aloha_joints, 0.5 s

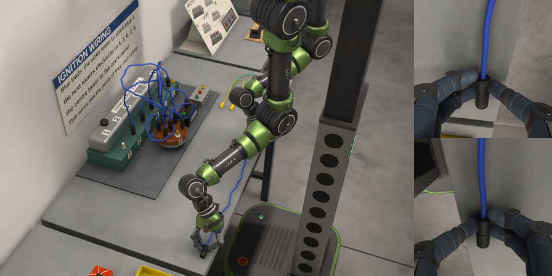R joints -53 -13 87 24 -104 55, 183 -46 9, 5 -17 -98, 100 2 5, 10, tips 0 -13 143, 12 13 145, -12 13 145. L joints 57 -11 85 -35 -90 -48, 177 501 10, 5 18 -98, -100 0 -5, 10, tips 0 14 144, 12 -14 146, -12 -13 146. Torso joints 824. Base. Camera -203 1419 1420, 28 -68 -68, -93 -38 0
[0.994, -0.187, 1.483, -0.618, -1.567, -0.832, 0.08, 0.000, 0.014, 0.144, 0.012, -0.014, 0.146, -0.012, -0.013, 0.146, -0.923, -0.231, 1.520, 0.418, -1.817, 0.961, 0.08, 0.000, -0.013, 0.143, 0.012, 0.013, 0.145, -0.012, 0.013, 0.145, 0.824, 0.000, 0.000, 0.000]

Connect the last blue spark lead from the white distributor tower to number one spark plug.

[0.993, -0.227, 1.664, -0.543, -1.693, -0.882, 0.00, 0.000, -0.005, 0.136, 0.012, 0.003, 0.139, -0.012, 0.005, 0.138, -0.905, -0.299, 1.709, 0.437, -1.845, 0.992, 0.00, 0.000, 0.002, 0.136, 0.012, -0.003, 0.138, -0.012, -0.002, 0.138, 0.824, 0.000, 0.000, 0.000]
